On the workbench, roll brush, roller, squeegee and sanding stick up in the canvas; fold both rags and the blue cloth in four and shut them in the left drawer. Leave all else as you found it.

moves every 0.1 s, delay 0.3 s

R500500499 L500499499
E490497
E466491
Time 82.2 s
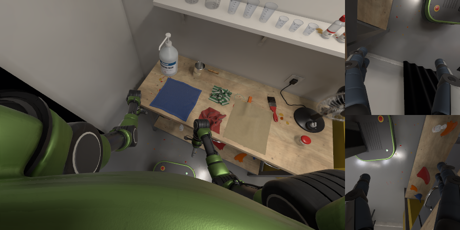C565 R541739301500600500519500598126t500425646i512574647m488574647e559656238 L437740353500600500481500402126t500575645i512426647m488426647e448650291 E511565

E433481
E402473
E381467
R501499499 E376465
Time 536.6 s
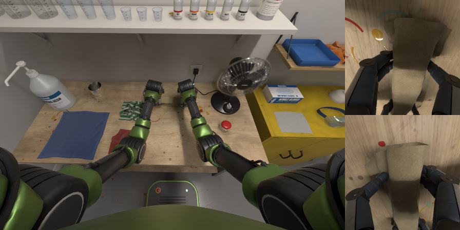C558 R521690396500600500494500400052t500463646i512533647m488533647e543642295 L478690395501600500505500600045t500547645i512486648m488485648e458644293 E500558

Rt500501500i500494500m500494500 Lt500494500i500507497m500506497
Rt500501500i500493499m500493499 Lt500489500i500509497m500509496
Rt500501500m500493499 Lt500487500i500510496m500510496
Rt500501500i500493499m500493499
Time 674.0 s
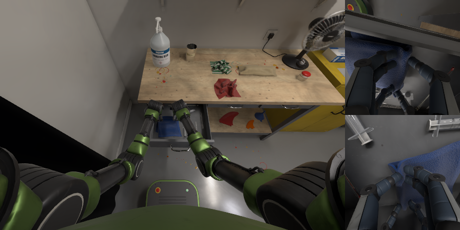C558 R507715377492600496501496400001t500491644i512510645m488508646e543649282 L479715378508600497489504599026t500522645i512479646m488479646e456652278 E500558

L501495499t500499500
L501494499
L500493498
L500491498
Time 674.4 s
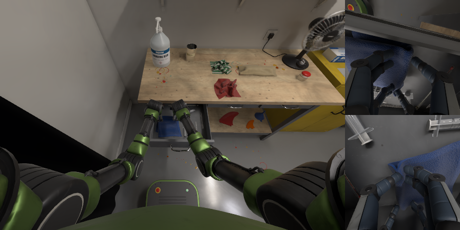C558 R507715377492600496501496400001t500491644i512510645m488508646e543649282 L479714378508600497489504599033t500526645i512475647m488476647e456652278 E500558

L500489498
L500487497
L500487496
L500490496
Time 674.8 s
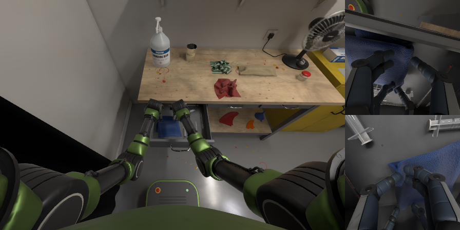C558 R507715377492600496501496400001t500491644i512510645m488508646e543649282 L479712378508600497489504599032t500525646i512476647m488476647e455652277 E500558

hold
hold
hold
L500500498502500501500t500496500i500504500m500504500
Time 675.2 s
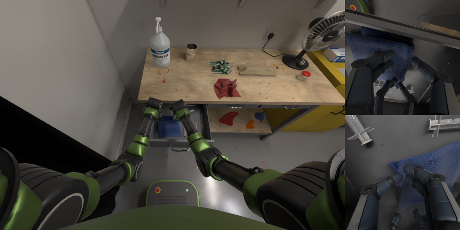C558 R507715377492600496501496400001t500491644i512510645m488508646e543649282 L479708377508600497489503599032t500525646i512476647m488476647e455652277 E500558

L500500498505501501500t500488500i500512500m500512500
L501500497508501501500t500496500i500502500m500502500
R500499499 L500500496510501501500t500491497i500507498m500507498
L500500495511501502500t500496500i500504500m500504500
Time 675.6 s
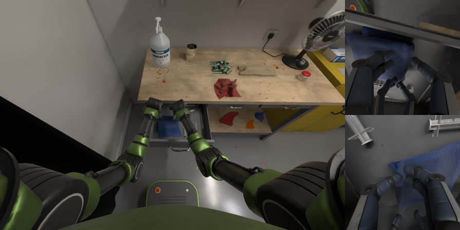C558 R507715377492600496501496400001t500491644i512510645m488508646e543649282 L479708376508600499489502599028t500523646i512478647m488478647e455652276 E500558

L500500495511501502500
L501500495511501502500t500499501i500503501m500503501
L501500496511501501500t500491497i500507498m500507498
L500501495511501502500t500481490i500515493m500515493
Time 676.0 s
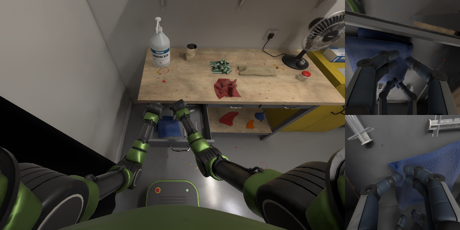C558 R507715377492600496501496400001t500491644i512510645m488508646e543649282 L479708376506599510490491599011t500514645i512486646m488485646e454654270 E500558

L500501495511501502500t500501501i500499500m500500501
L500501496510501501500i500495502m500495502
L500500496509501501500m500494503
L500500497507501501500
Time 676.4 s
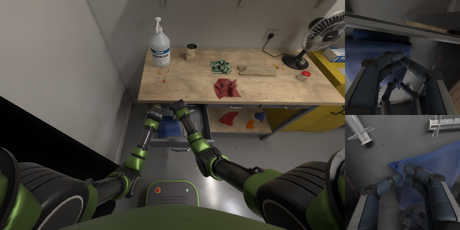C558 R507715377492600496501496400001t500491644i512510645m488508646e543649282 L479708375504597523492477597000t500503641i512495643m488494643e453656263 E500558

L500500497505501501500t500502500
L500501498
L500503499
L500506500501500500500
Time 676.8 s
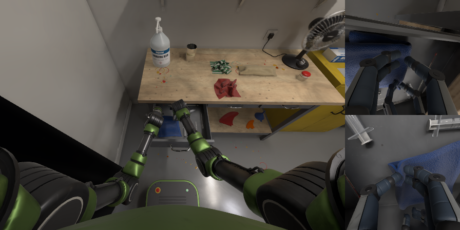C558 R507715378492600496501496400001t500491644i512510645m488508646e543649282 L479709374503594533493468594007t500512646i512489646m488488647e451657257 E500558

L500507500
L500507500
L500507501
L500506503
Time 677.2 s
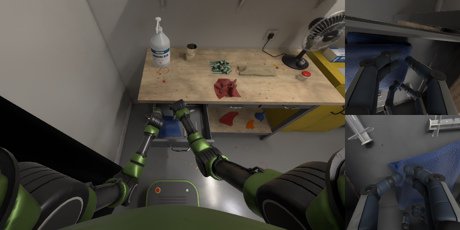C558 R507715378492600496501496400001t500491644i512510645m488508646e543649282 L479710374503594534494466594008t500513645i512489646m488488647e451657256 E500558

L500504506
L500502507
L500501508
L501500508
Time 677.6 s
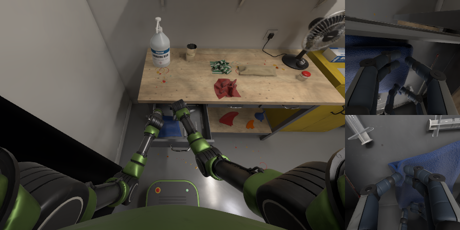C558 R507715378492600496501496400001t500491644i512510645m488508646e543649282 L479713375503594535494466594008t500513645i512489646m488488647e451657257 E500558

L501500508
L501501507
L501500508
L501500508
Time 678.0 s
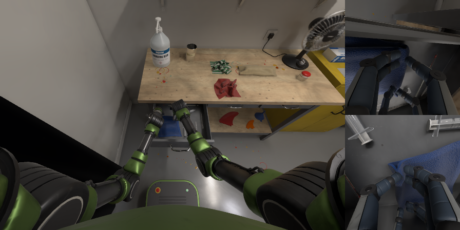C558 R507715378492600496501496400001t500491644i512510645m488508646e543649282 L479714378503594535494466594008t500513645i512489646m488488647e452657260 E500558

L501500508
L501500507
L501500507
L501500507
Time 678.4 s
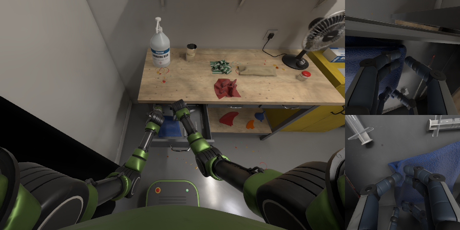C558 R507715378492600496501496400001t500491644i512510645m488508646e543649282 L479714381503594535494466594008t500513645i512488646m488488647e453656263 E500558

L500500506
L500500504
L500499503
hold
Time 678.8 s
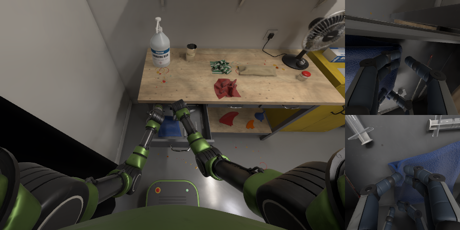C558 R507715377492600496501496400001t500491644i512510645m488508646e543649282 L479714384503594535494466594008t500513645i512488646m488488647e454656266 E500558

hold
hold
hold
hold
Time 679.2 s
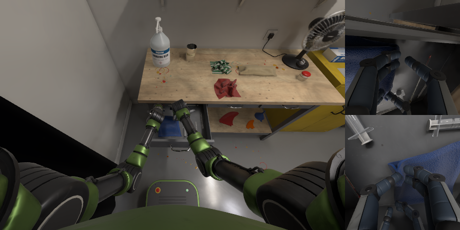C558 R507715377492600496501496400001t500491644i512510645m488508646e543649282 L479714385503594535494466594008t500513645i512488646m488488647e454655267 E500558

L501496497499500500500t500498500i500502500m500503500
L501492494497500500500t500496500i500504500m500505500
L501488490496501501500t500496500m500505500
L501486487495501501500t500496500i500504500m500506500
L501486484494501501500t500496500i500504500m500506500
L501487482492501501500t500496500i500504500m500506499
L502490480491501501500m500502499
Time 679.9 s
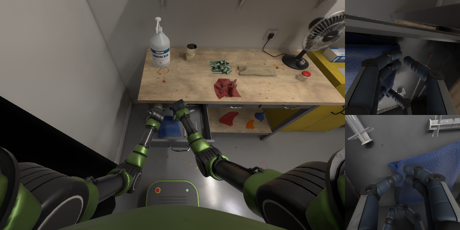C558 R507715377492600496501496400001t500491644i512510645m488508646e543649282 L480712383503595532494468595001t500510645i512491646m488492647e454655266 E500558

L503493479491501501500t500493497i500505498m500505497
L503495478491501501500t500485492i500511495m500511494
L503495479491501501500t500489494i500508496m500508496
L504495479491501501500t500495498i500504498m500504498
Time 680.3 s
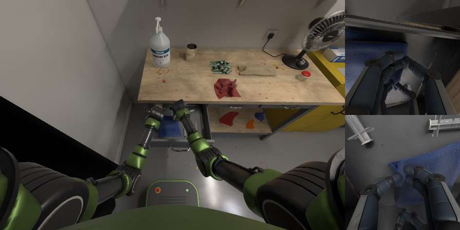C558 R507715378492600496501496400001t500491644i512510645m488508646e543649282 L480708378502597524495476597000t500507646i512495646m488497647e454656265 E500558

L504496479492501501500t500500501i500501500m500501500
L504497478492501501500t500499500i500501500
L504498478492501501500t500500499i500499500m500501500
L504499478492501501500m500501500
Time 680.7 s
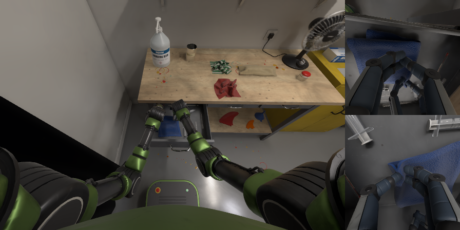C558 R507715378492600496501496400001t500491644i512510645m488508646e543649282 L481707370501599513497487599000t500504644i512497646m488497646e453656263 E500558

L504500478492501500500t500499499i500501499m500502499
L504502478493501500500t500498500
L504502479494501500500
L504503479494501500500
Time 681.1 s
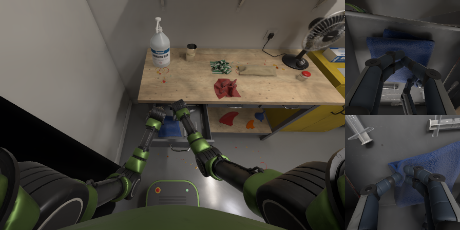C558 R507715378492600496501496400001t500491644i512510645m488508646e543649282 L482706363500600504498496600000t500505644i512496646m488497647e453656261 E500558

L504504479494501500500t500498499
L504506479493500500500
L503507480493500500500
L503509481494500500500
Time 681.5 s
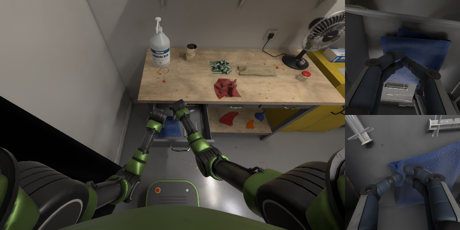C558 R507715378492600496501496400001t500491644i512510645m488508646e543649282 L484707355500600496499504600000t500505645i512496646m488497646e453657259 E500558

L502512483
L502513486498501500500
L501513489
L501511493
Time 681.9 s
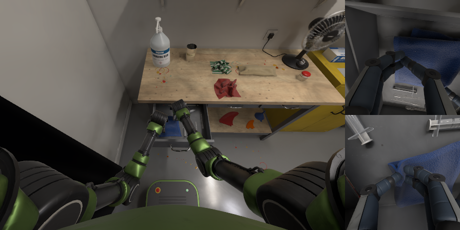C558 R507715378492600496501496400001t500491644i512510645m488508646e543649282 L485709348500599488500512599000t500505645i512496646m488497646e452657257 E500558

L501509496
hold
hold
L500500499
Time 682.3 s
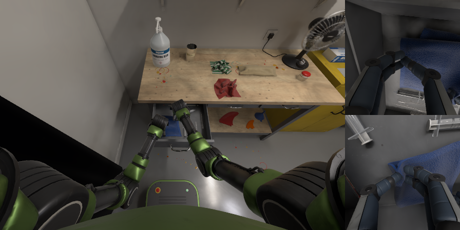C558 R507715378492600496501496400001t500491644i512510645m488508646e543649282 L485714344500599486501514599000t500505645i512496646m488497646e451658255 E500558

hold
hold
L500502500
L500505500
L500507500
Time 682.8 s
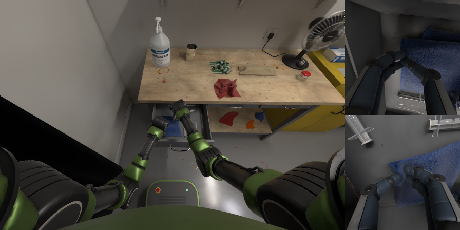C558 R507715378492600496501496400001t500491644i512510645m488508646e543649282 L485716344500599486501514599000t500505645i512496646m488497646e451658254 E500558

L500507500
L500505500
L500504500m500504499
Lt500487494i500510496m500513495
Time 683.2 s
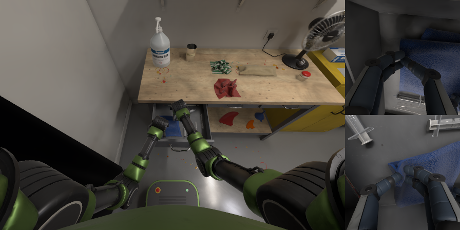C558 R507715378492600496501496400001t500491644i512510645m488508646e543649282 L485718344500599486501514599000t500505645i512496646m488497646e451658254 E500558

Lt500477485i500519490m500521488
Lt500472480i500523487m500525485
hold
Lt500477484
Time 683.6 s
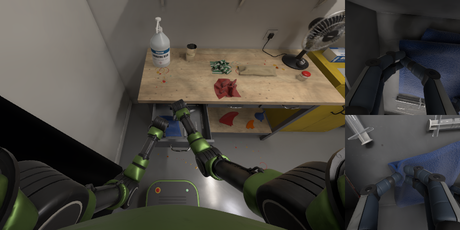C558 R507715378492600496501496400001t500491644i512510645m488508646e543649282 L485719344500599486501514599000t500503644i512497645m488499646e452658255 E500558

hold
Lm500519488
hold
L501500499
L501501499
L500502499
hold
Li500518489
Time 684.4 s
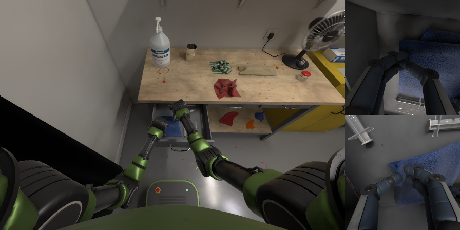C558 R507715378492600496501496400001t500491644i512510645m488508646e543649282 L485719344500599486501514599000t500499641i512501644m488503644e452658255 E500558

hold
hold
hold
hold
L501500499
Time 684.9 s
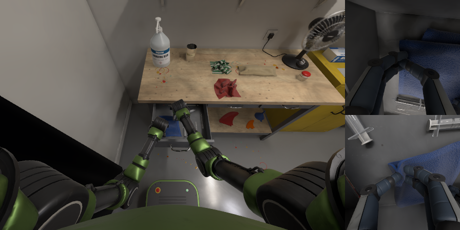C558 R507715378492600496501496400001t500491644i512510645m488508646e543649282 L485720344500599486501514599000t500499641i512501644m488503644e451658255 E500558

L501501499
hold
L500501500
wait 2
L500499499
hold
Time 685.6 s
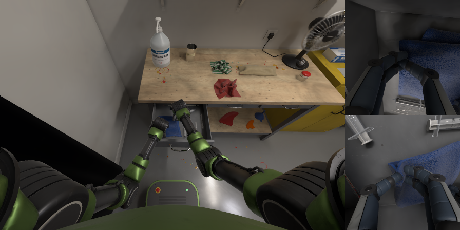C558 R507715378492600496501496400001t500491644i512510645m488508646e543649282 L486720344500599486501514599000t500499641i512501644m488504644e452658255 E500558

hold
L500501499
L500502499
hold
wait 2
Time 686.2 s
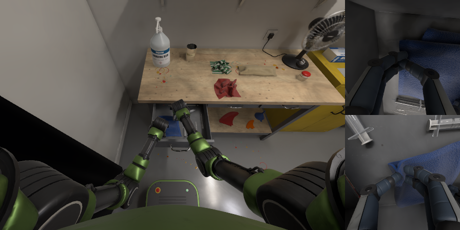C558 R507715378492600496501496400001t500491644i512510645m488508646e543649282 L486721344500599486501514599000t500499641i512501644m488504644e452658255 E500558

L500501499
L500502499
hold
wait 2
L499501500
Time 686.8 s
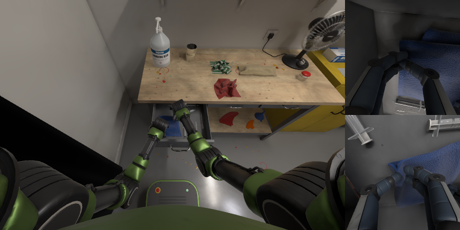C558 R507715378492600496501496400001t500491644i512510645m488508646e543649282 L486721344500599486501514599000t500499641i512501644m488504644e452658255 E500558

R500499499500501500500 L498501501500501500500
R500499499500502500500 L496500502500502500500
R500499499500502500500 L494500503500503500500
R500500500501503500500 L494500503500504500500
R500500500501503500500 L494500503500504500500
R500499499500503500500 L494500503500504500500
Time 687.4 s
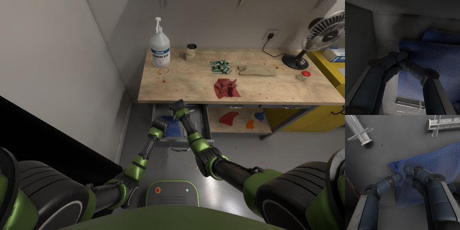C558 R507715378492600496500496400001t500491644i512510645m488508646e543649282 L485721345500599486502514599000t500499641i512501644m488504644e451657255 E500558

R500499499500503500500 L494500503500503500500
R500499499500503500500 L494500504500503500500
R500499499500503500500 L494500504500504500500
R500499499500503500500 L494500504500504500500
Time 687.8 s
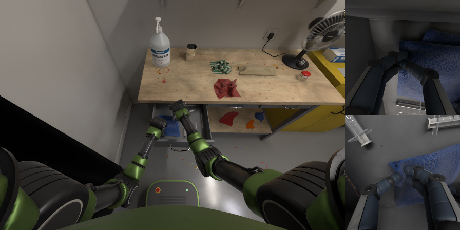C558 R507715378492600497496496400001t500491644i512510645m488508646e543649282 L483721346499599486506514599000t500499641i512501644m488504644e451657256 E500558

R500499499500503500500 L495500504500504500500
R500499499501503500500 L495500504500504500500
R500499499501504500500 L495500504500503500500
R500500499500503500500 L495500504500503500500
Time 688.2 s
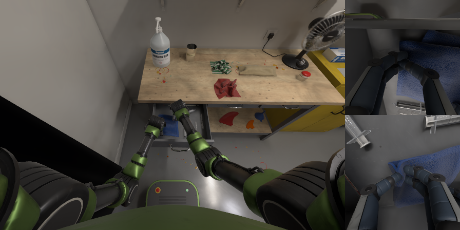C558 R507715378492600497493496400001t500491644i512510645m488508646e542649282 L481721348499599486511514598000t500499641i512501644m488504644e451657256 E500558

R501500499500503500500 L496500503500503500500
L497500502
L498500501
R500499500500501500500 L499500501501501501500
